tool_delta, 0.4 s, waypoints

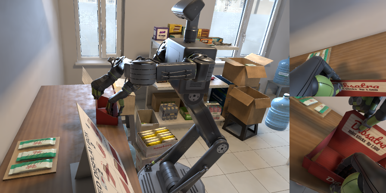R -122 579 1003, 1 99 -13, -98 -1 -17, 21, tips 16 31 123, 21 66 125, 4 68 125, -12 68 122, -27 65 110. L -218 465 968, -22 97 12, 80 11 59, 0, tips 12 -43 123, 17 -51 126, 6 -45 63, -10 -43 56, -22 -42 51. Base. Camera 597, 3 42 91, 100 -7 0

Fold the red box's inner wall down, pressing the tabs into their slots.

R499498502501499500485t502521493i500486496m500494498r500497499l500500500 L499501504500500500500t512466481i507530484m500500500r500500500l501501501 B500500500
